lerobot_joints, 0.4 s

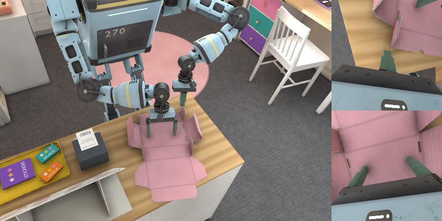R joints 63 2 -67 82 17 -94 81, 498 13 18, 37 -11 -92, -30 -96 0, 110. L joints 102 48 -125 128 30 -54 86, 384 182 33, 37 -18 -91, -32 -95 5, 0. Torso joints 454. Base. Camera 1114 -348 1034, -55 33 -77, 44 90 7
{"right_j1.pos": 63.0, "right_j2.pos": 2.1, "right_j3.pos": -67.4, "right_j4.pos": 81.8, "right_j5.pos": 16.8, "right_j6.pos": -94.0, "right_j7.pos": 81.2, "right_grip.pos": 100, "left_j1.pos": 102.1, "left_j2.pos": 48.2, "left_j3.pos": -125.2, "left_j4.pos": 127.6, "left_j5.pos": 30.3, "left_j6.pos": -54.4, "left_j7.pos": 85.7, "left_grip.pos": 0, "t1.pos": 454.4, "forward.pos": 0.0, "left.pos": 0.0, "turn_left.pos": 0.0}

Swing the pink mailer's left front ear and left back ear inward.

{"right_j1.pos": 62.6, "right_j2.pos": 2.4, "right_j3.pos": -67.5, "right_j4.pos": 81.0, "right_j5.pos": 16.8, "right_j6.pos": -92.6, "right_j7.pos": 81.1, "right_grip.pos": 100, "left_j1.pos": 102.5, "left_j2.pos": 48.3, "left_j3.pos": -125.1, "left_j4.pos": 127.3, "left_j5.pos": 31.0, "left_j6.pos": -54.1, "left_j7.pos": 85.2, "left_grip.pos": 0, "t1.pos": 453.3, "forward.pos": 0.0, "left.pos": 0.0, "turn_left.pos": 0.0}
